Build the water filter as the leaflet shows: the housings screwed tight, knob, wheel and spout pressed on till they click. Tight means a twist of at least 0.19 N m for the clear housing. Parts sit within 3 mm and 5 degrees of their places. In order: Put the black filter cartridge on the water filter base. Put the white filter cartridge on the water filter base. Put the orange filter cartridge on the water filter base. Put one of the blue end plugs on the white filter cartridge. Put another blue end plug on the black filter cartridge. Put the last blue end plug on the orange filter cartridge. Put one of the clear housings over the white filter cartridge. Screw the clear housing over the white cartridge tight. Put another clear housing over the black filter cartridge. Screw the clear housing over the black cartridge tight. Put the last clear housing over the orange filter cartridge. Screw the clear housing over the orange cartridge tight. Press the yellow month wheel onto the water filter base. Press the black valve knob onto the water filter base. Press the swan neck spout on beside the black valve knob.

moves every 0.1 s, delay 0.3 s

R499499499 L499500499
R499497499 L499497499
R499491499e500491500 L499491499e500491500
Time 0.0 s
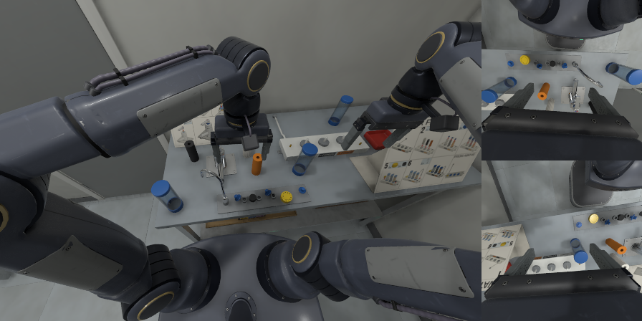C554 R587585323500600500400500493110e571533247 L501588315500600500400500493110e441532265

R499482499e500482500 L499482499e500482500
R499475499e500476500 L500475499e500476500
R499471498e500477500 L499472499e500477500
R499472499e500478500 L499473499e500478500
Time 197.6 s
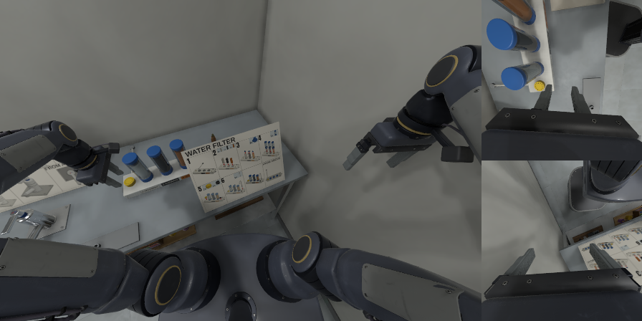C554 R585588309500600500400500493110e564534234 L387625316501599513545511411038e420535247

L456493465503455498497
L457494465502456497500
L457493464502456496500
L458494464501457496500
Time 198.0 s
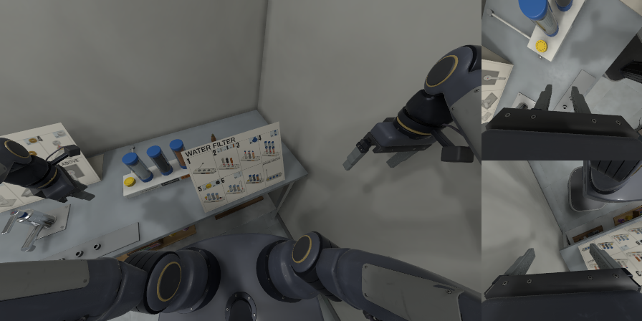C554 R585588309500600500400500493110e564534234 L371623303495599515585512449038e420536239

L457494464501456495495
L457494463500456495500
L458494464500458494500
L459495463499458494500e483511555
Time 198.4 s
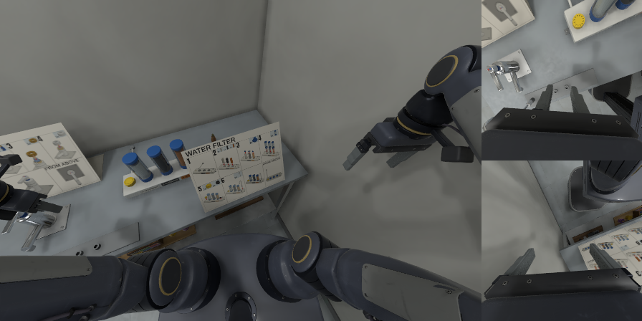C554 R585588309500600500400500493110e564534234 L350620287493599513598505518033e421535245

L458495463498457494500e474519556
L460495465497458495500
L459495464497458495497
L460495464497459496500
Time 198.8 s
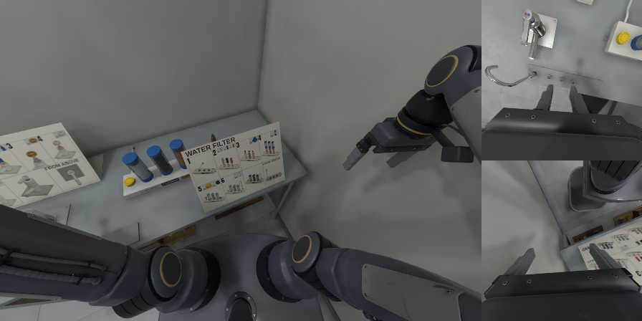C554 R585588309500600500400500493110e564534234 L336618273495600508576498565033e414539265

L463496465496461497497
L473500474497471498497
L484503484498481499500
L494503493
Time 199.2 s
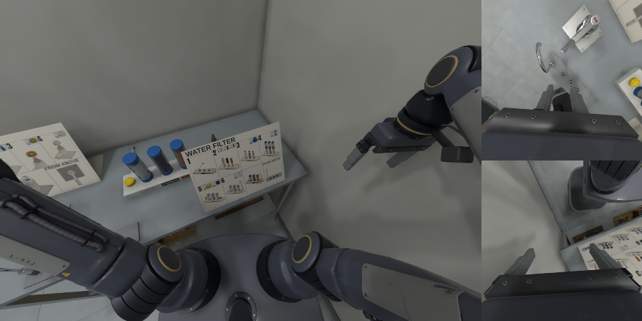C554 R585588309500600500400500493110e564534234 L318617258500600501522499597030e397553275

L499503497
L501502499500500501500
hold
L501499500
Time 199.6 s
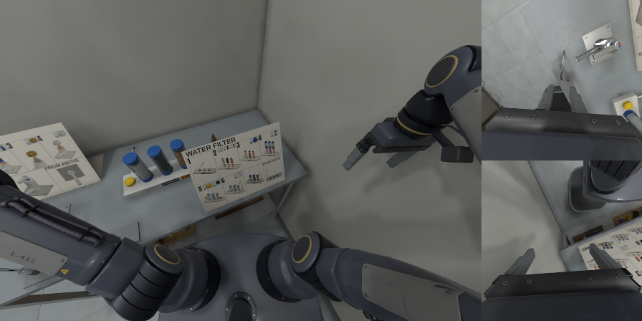C554 R585588309500600500400500493110e564534234 L315618255500600500512500599030e391559274

hold
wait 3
L502499500
hold
hold
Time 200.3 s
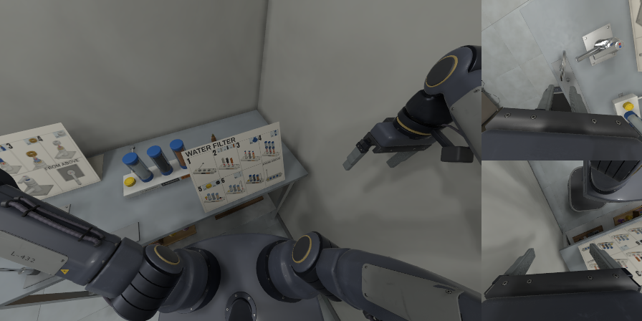C554 R585588309500600500400500493110e564534234 L315619255500600500511500599030e391559275

hold
L502509499
L502521498
L502532499
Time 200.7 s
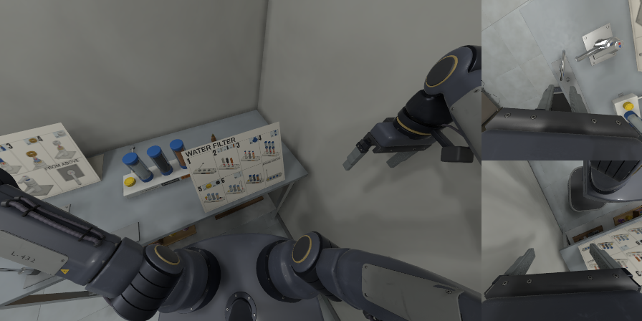C554 R585588309500600500400500493110e564534234 L315619255500600500511500599030e391558275

L501537499500499500500
L501538500
L501534499
L501524499
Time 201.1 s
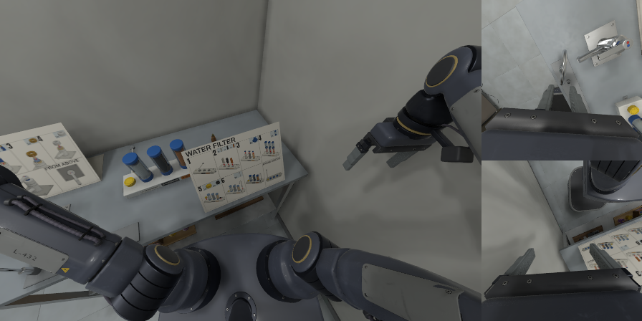C554 R585588309500600500400500493110e564534234 L315633255500600500511500599030e390561277

L501515499500500500470
L501506500
L501502500
L501500500
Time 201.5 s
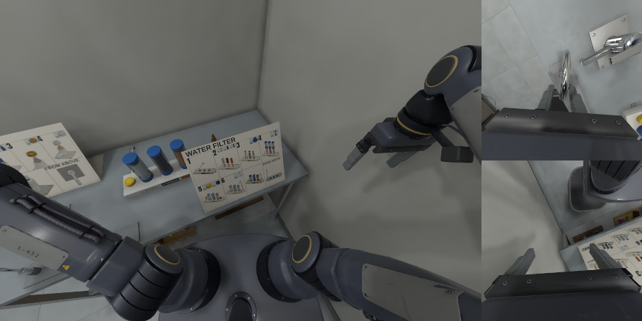C554 R585588309500600500400500493110e564534234 L315642255500600500510500599030e388564278

hold
hold
hold
hold
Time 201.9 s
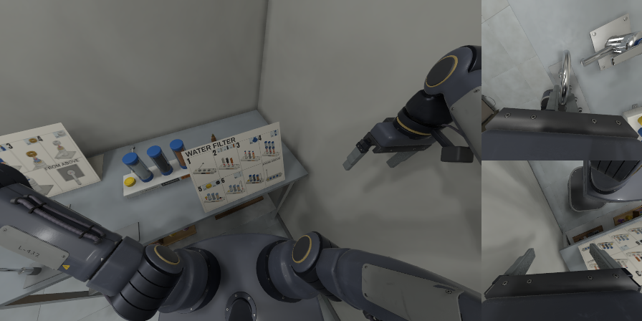C554 R585588309500600500400500493110e564534234 L315642255500600500510500599009e388564278

L502499499500500501500
L503499499500500502500
L503498499500500502500
L502495499
L501489499
L501484499
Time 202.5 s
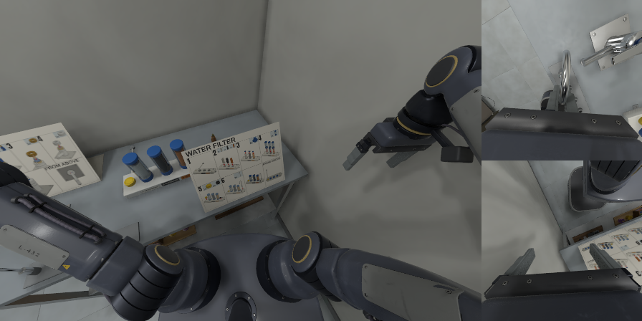C554 R585588309500600500400500493110e564534234 L316642255498600500510500599009e389563279

L501485500
L501488500
L501492500
L501494499
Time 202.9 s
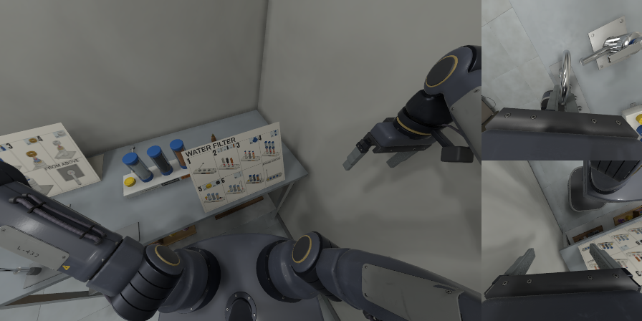C554 R585588309500600500400500493110e564534234 L316638255498600500511500599009e390561278

hold
hold
hold
hold
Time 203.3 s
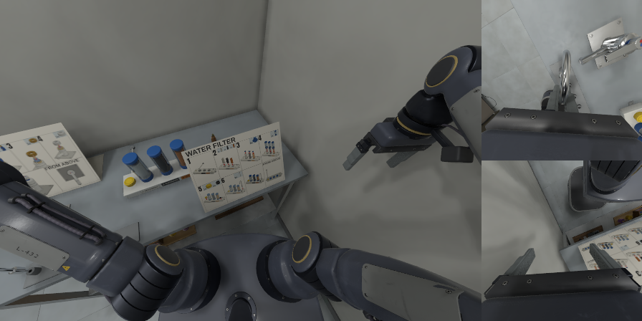C554 R585588309500600500400500493110e564534234 L316635255498600500510500599009e390561278

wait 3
L502484501500501500500
L505469504500504500500
L515461513500512501500
L525464524501520500500
L534470533500527500500
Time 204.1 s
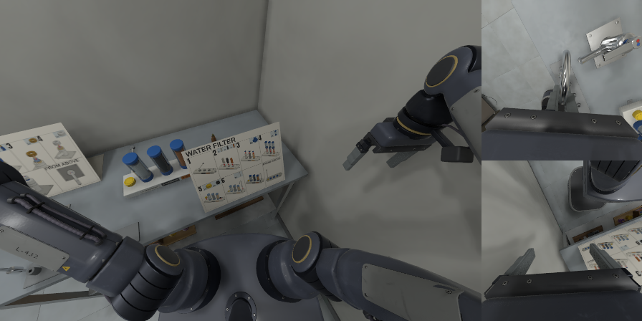C554 R585588309500600500400500493110e564534234 L317630256498600500513501599009e392558277

L538477537500531499500
L540481540500533499500
L539481539500532500500
L539481539500532500500
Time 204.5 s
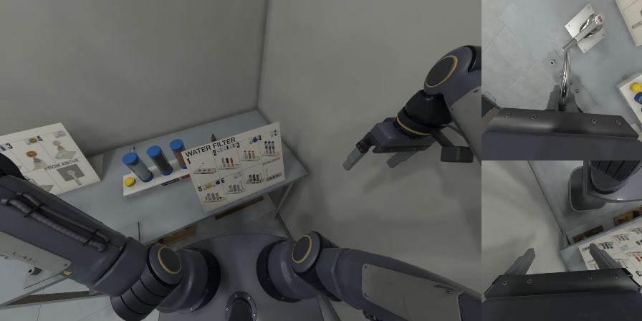C554 R585588309500600500400500493110e564534234 L330617270498600501551500586009e407546274

L540481540500533499500
L540481540500533499500
L540482540501533499500
L539482540501532500500
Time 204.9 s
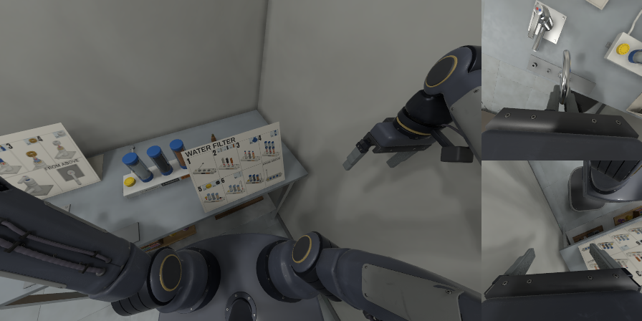C554 R585588309500600500400500493110e564534234 L344610284498600501581501559009e419536263

L539482540500532500500
L540482541500533500500
L541483541500533499500
L540485540500533499500
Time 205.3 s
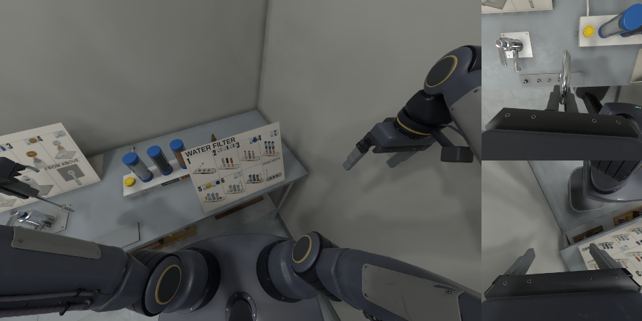C554 R585588309500600500400500493110e564534234 L360603301499600502598501517009e421535251

L539486539500532500500
L540488540500532500500
L541489541500533499500
L541491542500533499500
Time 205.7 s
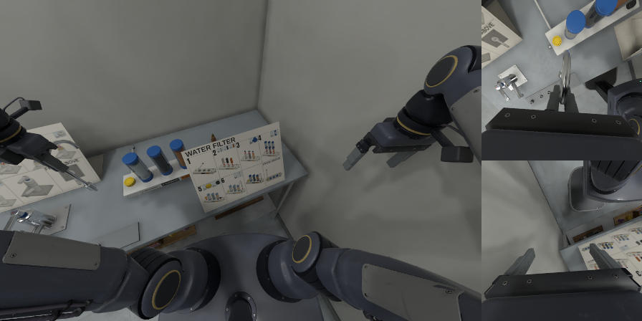C554 R585588309500600500400500493110e564534234 L378596319500600502594501465009e422534253

L540493540501532500500e515500528
L541494540501532500500e516501529
L541495540500532500500
L541496541500533500500
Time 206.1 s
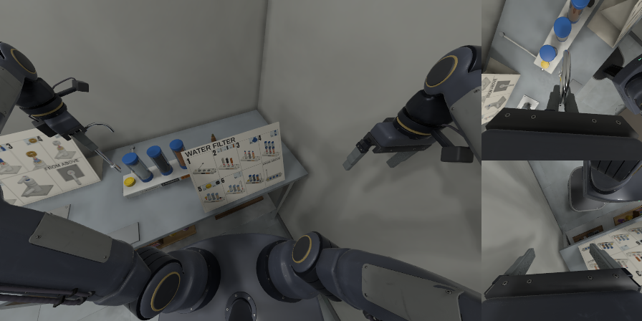C554 R585588309500600500400500493110e564534234 L394593336501600501568500427009e427534263

L540497541500532499500
L541496541501533499500
L539497540501532500500
L540496539500532500500
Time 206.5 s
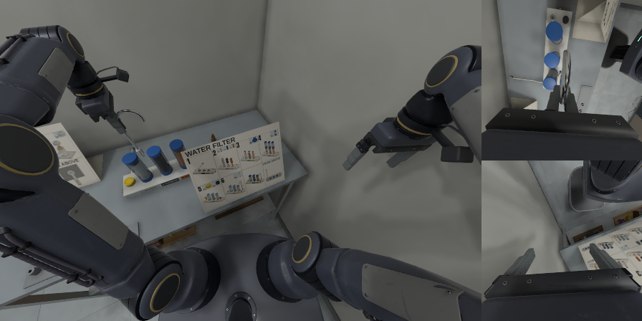C554 R585588309500600500400500493110e564534234 L411591354502600500528500404009e433536277

L540497540500532500500
L539501540500532500500
L538508539501531500500
L534521534501527499500
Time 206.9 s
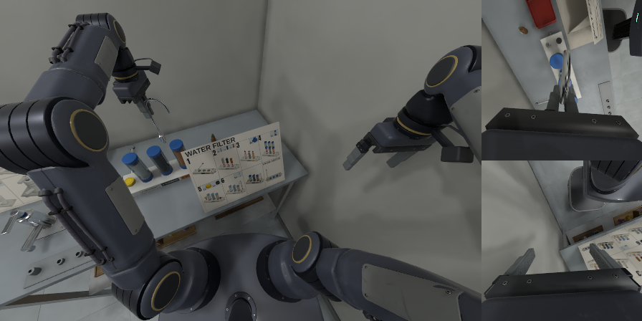C554 R585588309500600500400500493110e563534234 L428590371502600500482500402009e439542292

L529534529500523499500
L518545518500515500500
L509553508500508500500
L503554501501503500500
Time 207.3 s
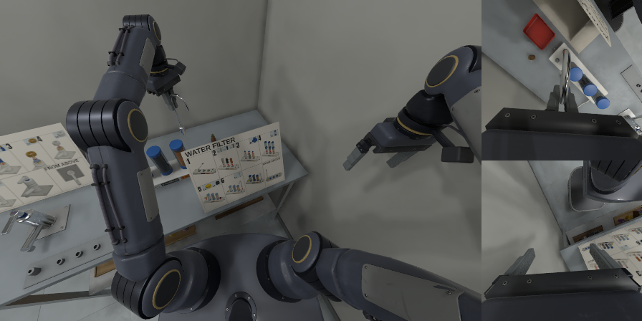C554 R585588309500600500400500493110e563534234 L441601384502600498448500415009e444552306

L500551499
L499539499
L499526499
L500514498
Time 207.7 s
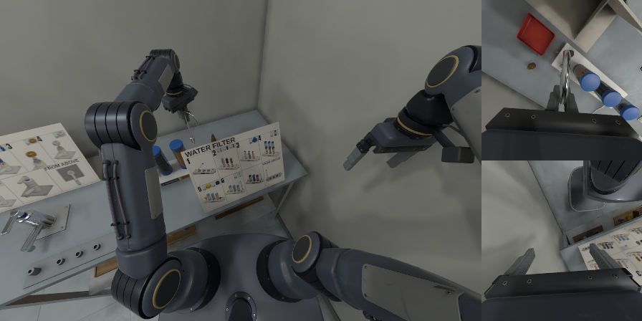C554 R585588309500600500400500493110e563534234 L442620386502600499444500417009e445554308

L500506498
L500502499
hold
hold
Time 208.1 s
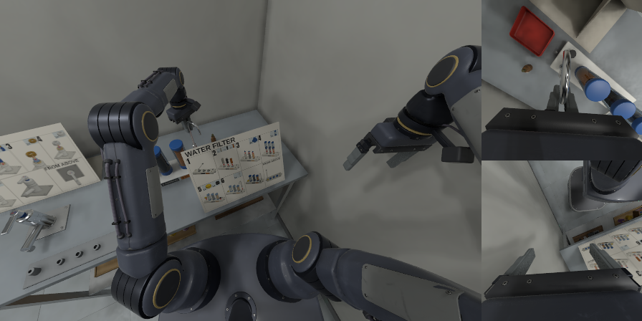C554 R585588309500600500400500493110e563534234 L442628385502600499444500417009e445555309

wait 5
L499499498
L498499498
hold
hold
hold
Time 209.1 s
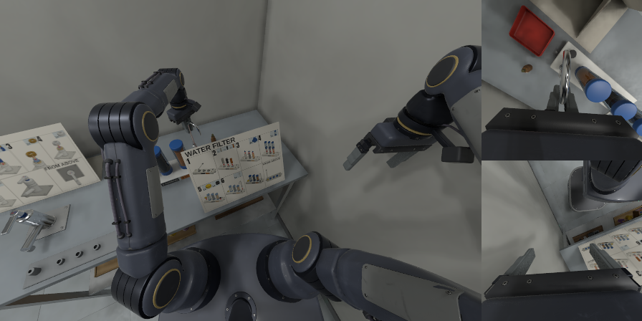C554 R585588309500600500400500493110e563534234 L442629385502600499444500417009e445555309

L504503495
L508507492
L507508493
L503507497500501500500
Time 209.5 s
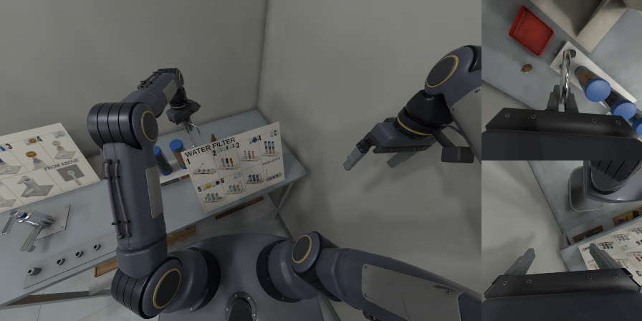C554 R585588309500600500400500493110e563534234 L442629385502600499444500417009e445554308

L500506499500507500500
L499505499500514500500
L499503499500519500500
L499502499500520500500
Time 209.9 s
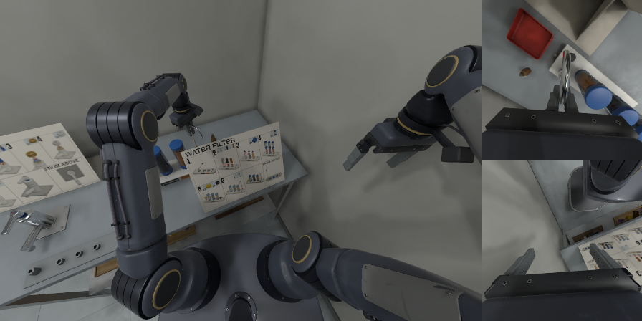C554 R585588309500600500400500493110e563534234 L444632384501600499441500419009e446554308

L499503499500520500500
L499504499500520500500
L499503499500520500500
L500502498500518500500
